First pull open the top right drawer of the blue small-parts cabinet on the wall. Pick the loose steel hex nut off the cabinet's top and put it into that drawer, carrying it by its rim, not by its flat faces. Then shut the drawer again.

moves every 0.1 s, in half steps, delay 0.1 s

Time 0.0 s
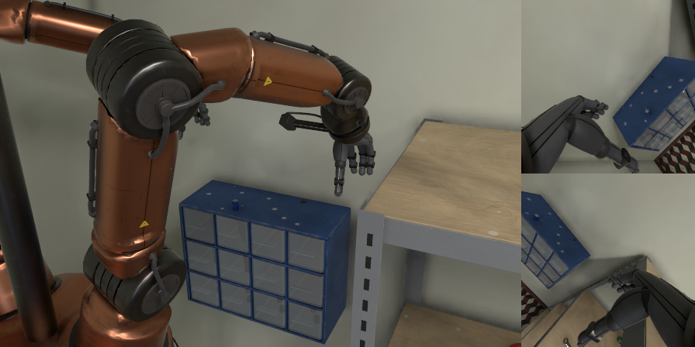C523 R537590452500600500546500589081t513490603i518589604m503590605r489590602e471528380 L463587513499600499454499411081t513510603i518411604m503411605r489410602e378525468

hold
Lm500501500
Li498500500m500516499r500509501
Li496500500m500537488r500536496
Li496500500m501547468r502554473
Li497500500m502536463r502545457
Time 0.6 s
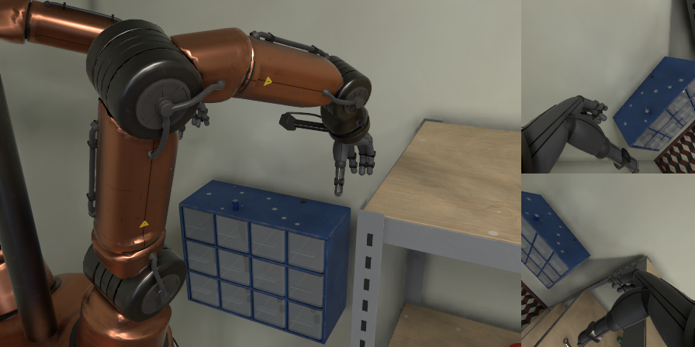C523 R537590452500600500546500589081t513490603i518589604m503590605r489590602e471528380 L463587513499600499454499411069t513510603i514411604m504447593r489445597e378525468

Lm502517472r502522461
hold
Lm500502494
Lm500500496r500499496
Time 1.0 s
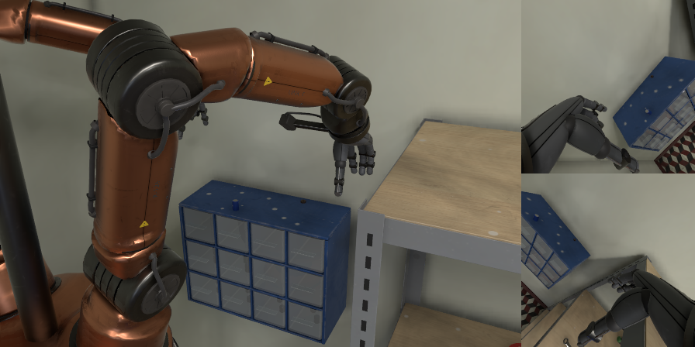C523 R537590452500600500546500589081t513490603i518589604m503590605r489590602e471528380 L463587513499600499454499411061t513511603i513411604m505464565r491467559e378525468

Rm500499500
Ri498500500m500484499r500491501
Ri496500500m500463488r500464495
Ri496500500m501452468r502446473
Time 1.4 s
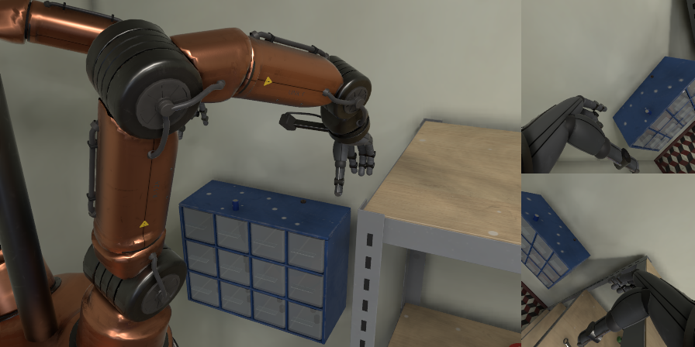C523 R537590452500600500546500589078t513490603i516589604m503573603r489577603e471528380 L463587513499600499454499411061t513511603i513411604m505463563r491466556e378525468

Ri497500500m502463463r502456456
Rm502483472r502479460
hold
Rm500499494
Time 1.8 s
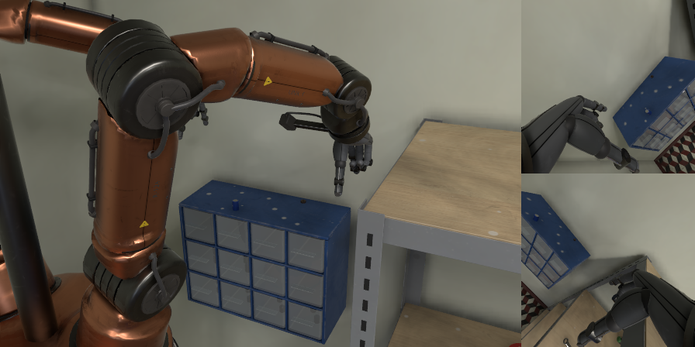C523 R537590452500600500546500589061t513489603i513589604m505537567r491534559e471528380 L463587513499600499454499411061t513511603i513411604m505463563r491466556e378525468

Rt500501500i500499500m500500496r500500497 Lt500499500i500501500
R497502506t500508501i499491500 L502504498498504498500t500488501i500511501
R496506518t500512496i500487494 L509512495497510494500t500487501i500514501
R493512529500504500500t500515490i500485488 L515522492497518490500t500486501i500515501
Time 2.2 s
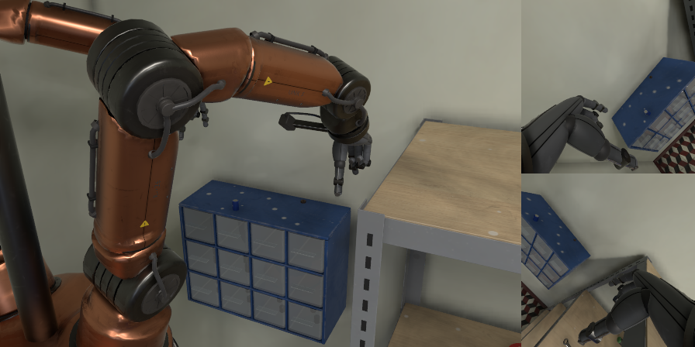C523 R536591453500600500546500589049t513497604i513579604m505537563r491534556e471528381 L464588512502600498451499413047t513502604i513421605m505463563r491466556e378525469

R489516541502512500500t500513487i500489488 L519532488495526487500t500488500i500513500
R489518547504518502500t500511489i500490492 L524536485494530483500t500487500i500513500
R488520551504522502500t501511494i501490497 L524540485494530481500t500487500i500512500
R488522551504524502500t501510498i501490499 L526542483496530479500t500495500i500504500r500500499
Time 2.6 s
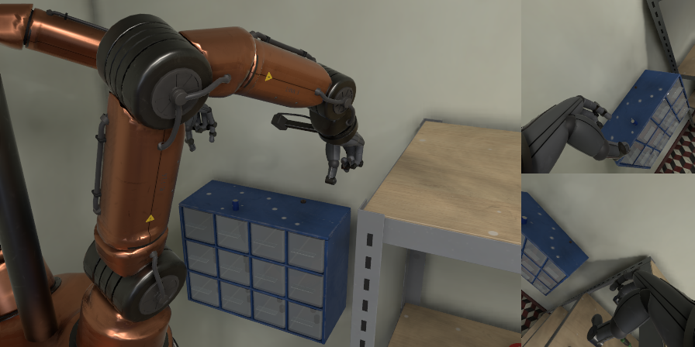C523 R534595463499600502557499582026t513512591i513565592m505537563r491534556e473526386 L470596509512599493433503425025t513487605i513437605m505463563r491466556e377526471

R488520551506526503500t501510500i501495500 L528542483498530478500t501482496i502517496m500500498r500500498
R488520551506526501500t500502500i501495500 L528544483498530478500t500498500i500502500m500501500r501500500
R488522551504526500500 L528546481501528476500i500501500m500501500
R488522551504526502500t500499500 L530546481503526474500t501487497i501512497m500500499r500500499
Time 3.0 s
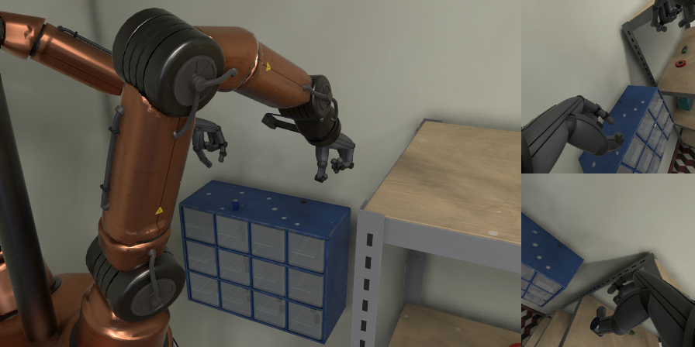C523 R531600475498600505571498570016t514519591i515558591m505537563r491534556e477526394 L476605505527596488420515442013t513480604i514443605m505464562r492466555e380527475

R488522551506526503500t501502500i500499500 L530548479503526472500t500502501i499497501m500499500r499500500
R490522551506526503500t501504500 L533550477505524472500i499495501
R491522549506526503500t500505498i500494498m500500499r500500499 L533550477507520471500m500500501r500500501
R491522549506526503500t500501500i500499500m500500499r501500500 L532550479509518469500
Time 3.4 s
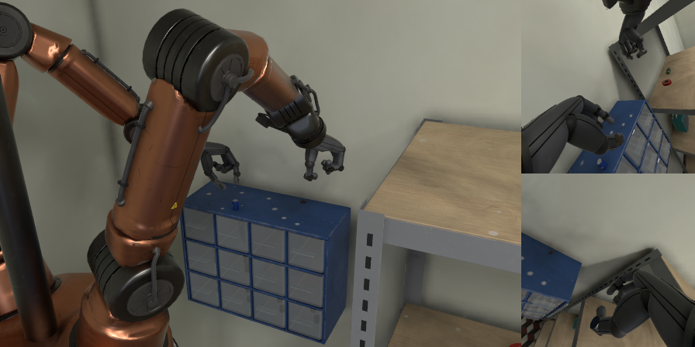C523 R529605486498600509583497555012t515522590i514556591m505537562r491534555e484528401 L484616500544589485416534458015t513480605i513442605m505463562r491466555e392530479

R491522549504526502500i500501500m499500500 L532550479512516467500t500501500
R490522551504526502500t500499501m500500501 L532552479514512467500
R490524551504526500500 L532552479514508467500
R491524549506526501500r499500500 L533554477516506466500
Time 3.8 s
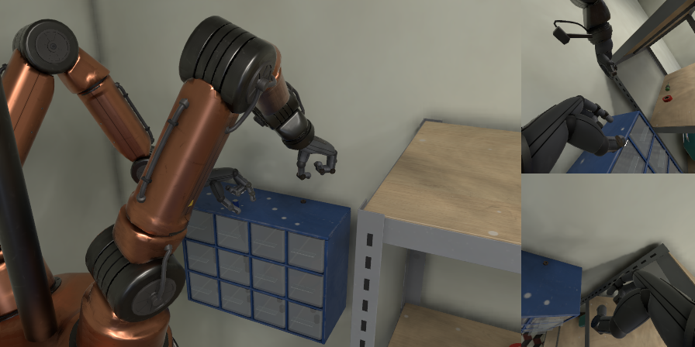C523 R527609496498599512592497540012t514522591i515556591m505536562r492534555e491531409 L491626496560579488422554469016t513481605i513440605m505463562r492466556e404537484

R491524549506526503500 L533552477516502466500
R491526549504526502500 L533552477516498466500
R491526549504524502500 L533552477516494466500
R491528549506524503500 L532552479518492468500
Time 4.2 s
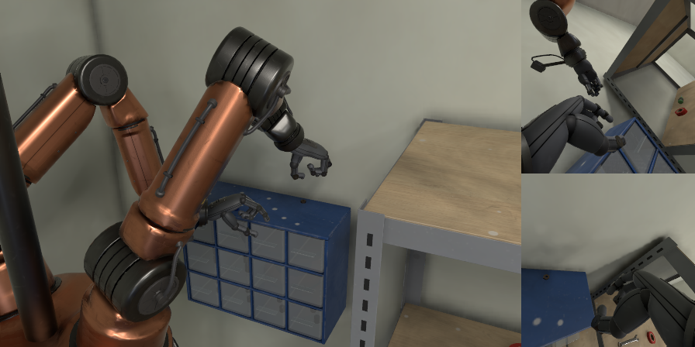C523 R525616509499599516598498519012t514522591i515557591m505536563r491534555e498538425 L499639491580560498441578478016t513481605i513440605m505463562r492466556e427559492

R493528547506526501500 L530548481517488470500
R493528547504526500500 L530548481517484470500
R493528546504524502500 L530548485515482471500
R493530546504524502500 L533544490515480473500
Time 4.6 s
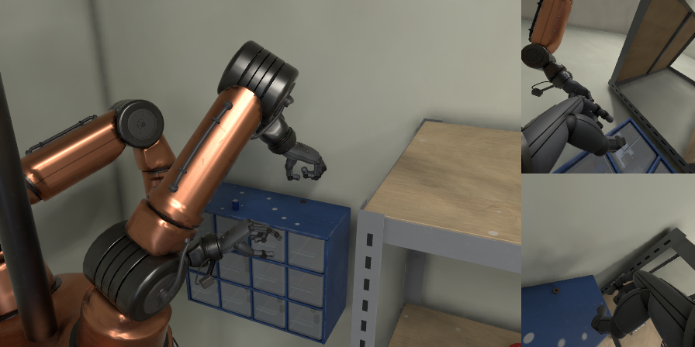C523 R524622519501598519600499500012t514522591i515557591m505536563r491534555e500545439 L507649488590540514462591484016t513481605i513440605m505463562r492466556e440581492

R495532546504522502500 L535538494517478476500
R497534544504514500500 L534530500517478478500
R500534540 L536522506517478478500
R501528530 L531514507514480481500
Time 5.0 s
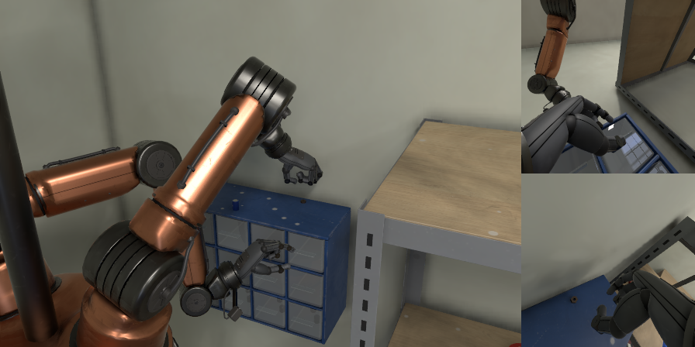C523 R523630529502598521599500489012t514522591i515557591m505536563r491534555e499553451 L515655489592521533481598491016t513481605i513440605m505463562r492466556e447600487

R502520520500500500500 L522508504509486487500
R501510510 L512504503505492494500
hold
hold
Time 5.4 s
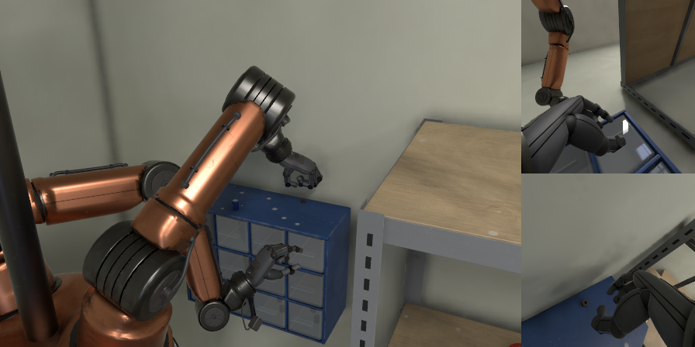C523 R523633532502598521599500488012t514522591i515557591m505536563r491534555e499556454 L518657490590514541487599494016t513481605i513440605m505463562r492466556e448606485

hold
L500498502t500498500i500501500
L505500509t500494500i500505500
L510500515
L512500519t500494500i500505500
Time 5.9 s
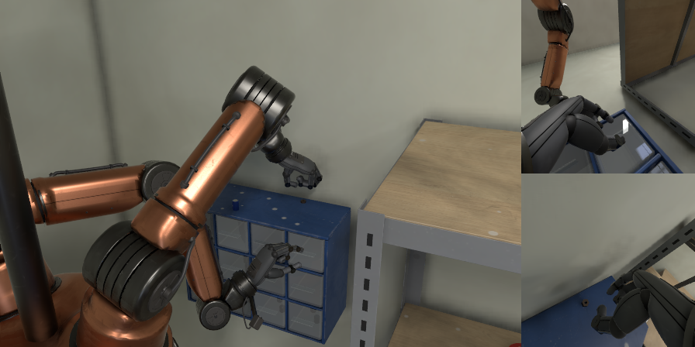C523 R523633532502598521599500489012t514522591i515557591m505536563r491534555e499556454 L519657492590514541487599494010t513477605i513444606m505463562r492466556e448606486

L512500521500498500500t500495500i500505500
L512500519t500495500i500505500
L510500515t499495500i500506500
L505500509t500495500i501506500
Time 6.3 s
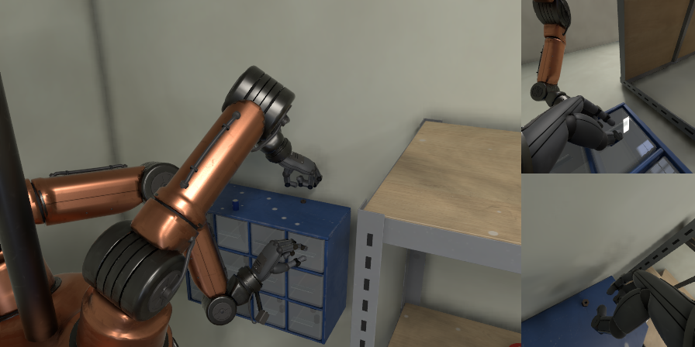C523 R523633532502598521599500489012t514522591i515557591m505536563r491534555e499556454 L522657496590514541487599494003t513472605i513449606m505463562r492466556e447607486

Lt500494500i501505500
Lt500494500i501506500
Lt500498499i500504499
Lt502483492i503516492m500500499r500500499
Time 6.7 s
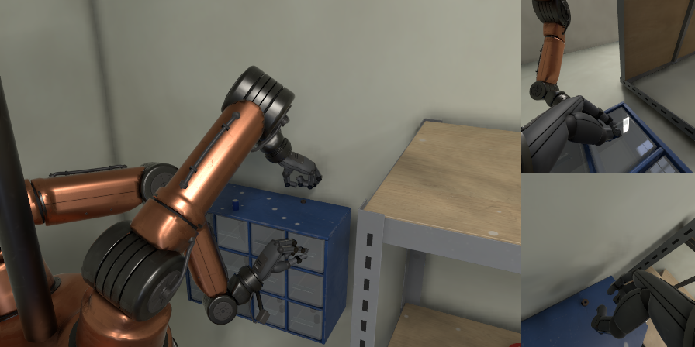C523 R523632532502598521599500489012t514522591i515557591m505536563r491534555e499556454 L522657496590514541487599494000t513467605i514454606m505463562r492466556e447607487

R500500500 Lt504468481i506530480m500500497r500500497
Lt507460471i510536470
Li509535472m500500497
R500502502 L500500500t506461472m500500497r500500498
R501508506 L493500489r500500498
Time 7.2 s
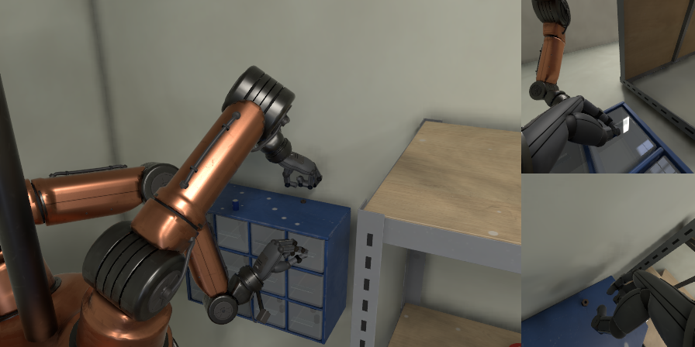C523 R523633532502598521599500489012t514522591i515557591m505536563r491534555e499556454 L522657496590514541487599494000t513465604i514457604m505463559r492466553e447607487

R503518510500498500500 L485500474t505464475i508534474m500500497r500500498
R504528515500496500500 L475498455t504470482i507528481r500500498
R506536515500496500500 L468500442t502476488i504522488m500500498r500500498e505500492
R503536512500496500500 L463504434t502480490i504519490m500500498r500500498e481522530
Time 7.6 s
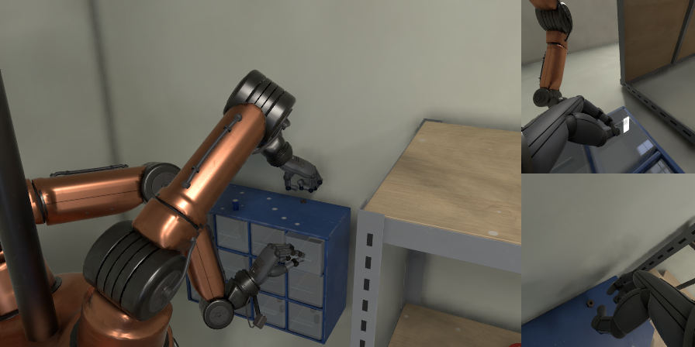C523 R524638534502598521600500490012t514522591i515557591m505536563r491534555e500560457 L518657489590514541487599494000t513466604i514457605m505463556r492466550e448606485

R501532508 L463502434t502478490i504520490m500500498r500499498e459548558
R501522506 L465500438t503476487i505525485m500500498r500499498e458554552
R500516502 L468500444t503471484i506529482m500499498e466552535
R498508500 L475500455t504468480i507532478r500499499e476540521
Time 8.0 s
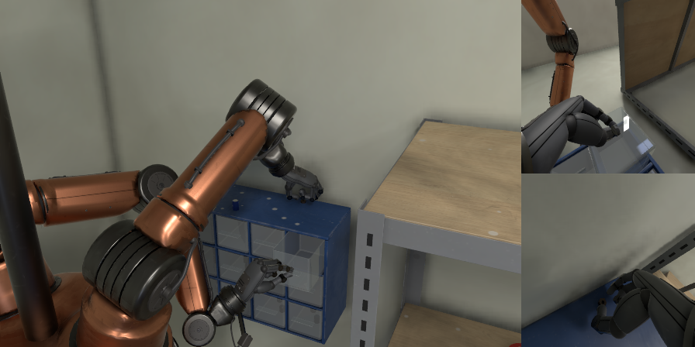C523 R525644536501598520600500492012t514522591i515557591m505536563r491534555e500563459 L512657477590514541487599494000t513465604i514456605m506463554r492465548e442614493

R498504498 L483500470t505465477i508534475e487526509
R498502500 L490500485t506462473i509537470e494514503
hold
Li509536471
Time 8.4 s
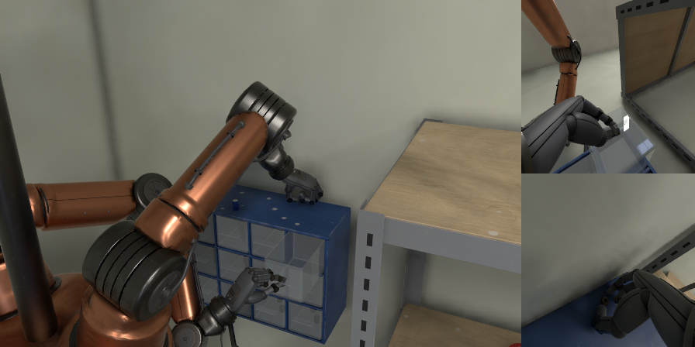C523 R525645536501598521600500492012t514522590i515557591m505536563r491534555e500564459 L508657470590514541487599494000t513465604i514456605m506462552r492464547e438620496

hold
Rt500505500i500496500
hold
R500500500i500496500
Ri500496500
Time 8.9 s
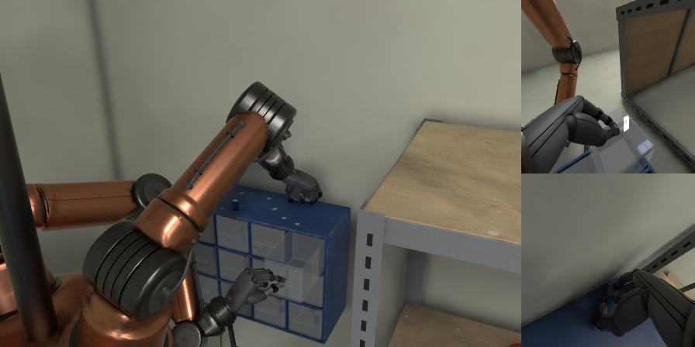C523 R525645536501598521600500492006t514526590i515553591m505536563r491534555e500564459 L508657470590514541488599494000t513465604i514456605m506462552r492464547e438620496

Rt500501500i500496500
Rt500501500i500496500
Rt500496500i501495500
Rt500498500i500499500
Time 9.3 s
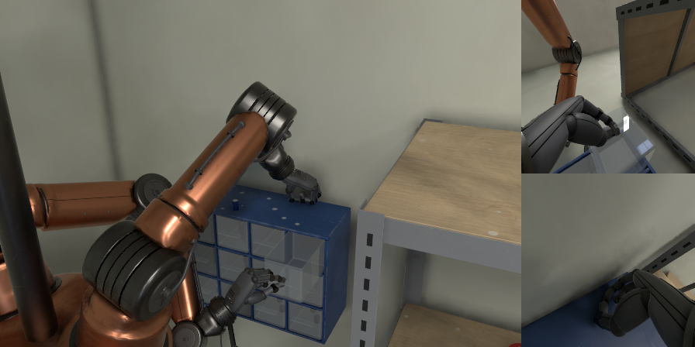C523 R525645536501598521600500492004t514527590i515549592m505536563r491534555e500564459 L508657470590514541488599494000t513465604i514456605m506462552r492464547e438620496

Rt500502499i500498499m500500499r500500499
R498502500t501506498i501497497m500500497r500500498
Rt501507497i501495496r500500497
Ri501495497m500500497
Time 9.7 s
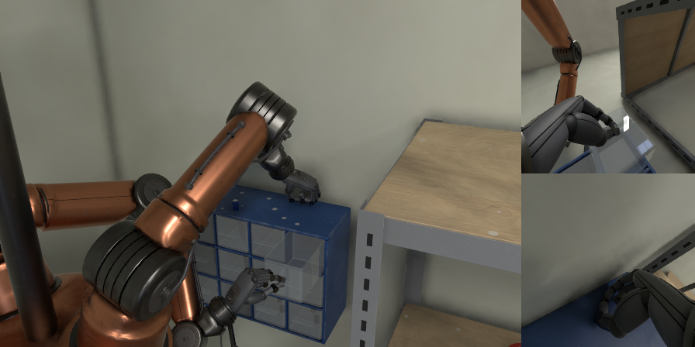C523 R525645536501598521600500492003t515527589i516548591m505537560r491534554e500564459 L508657470590514541488599494000t513465604i514456605m506462552r492464547e438620496

Rt500506498i501494497m500500497r500500498
Rr500500498
Rm500500497r500500498
R500502502i501493497r500500498
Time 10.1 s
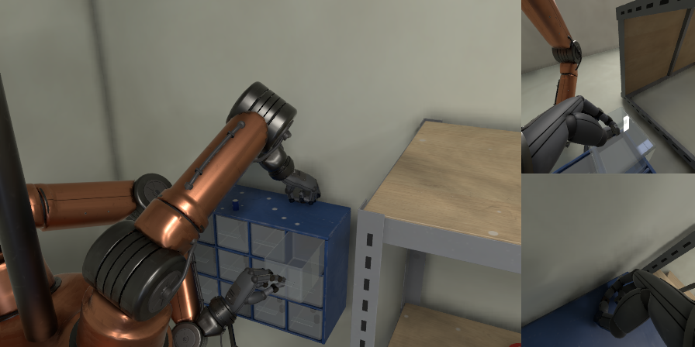C523 R525645536501598521600500492003t515527590i516548591m505537557r491534551e500564459 L508657470590514541488599494000t513465604i514456605m506462552r492464547e438620496

hold
Rm500500498r500501498
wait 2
R500494500m500501498r500501498
R498486500
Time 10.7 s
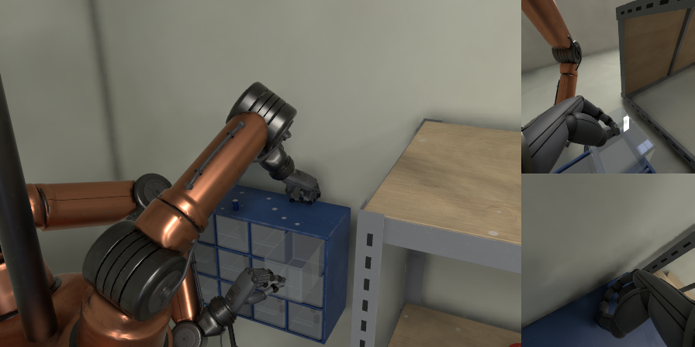C523 R525645536501598521600500492003t515527590i515548591m506537554r491535549e500564459 L508657470590514541488599494000t513465604i514456605m506462552r492464547e438620496

R498480500
R498478500
R498484500
hold
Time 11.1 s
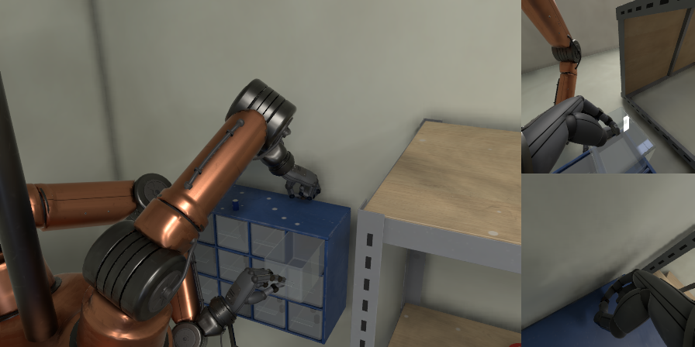C523 R525641536501598521600500492003t515527590i515548591m506538553r491535547e500562458 L508657470590514541488599494000t513465604i514456605m506462552r492464547e438620496

Li509537470
hold
R500500498
R496500483498494498500
R491498469498486498500
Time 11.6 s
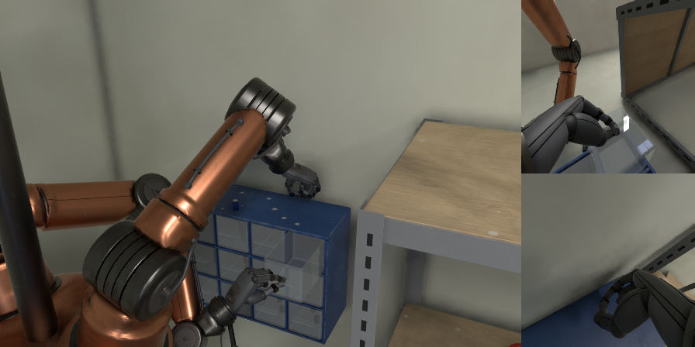C523 R524641535502598520600500494003t515527590i515548591m506538553r491535547e500561457 L508657470590514541488599494000t513465604i514456605m506462552r492464547e438620496

R490496459496476498500 L498500500
R489496455494468497500
R489496453494464497500
R489498455492462497500
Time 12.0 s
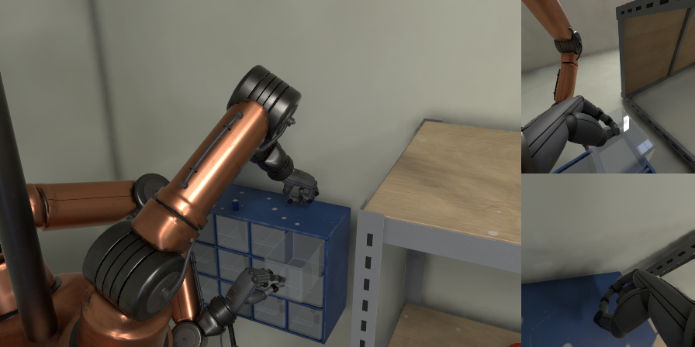C523 R522641525500599517599498516003t515527590i515548591m506538553r491535547e502553448 L508657470590514541488599494000t513465604i514456605m506462552r492464547e438620496

R489498455492462497500
R489496455494464497500
R489498455494464497500
R487498454494464497500
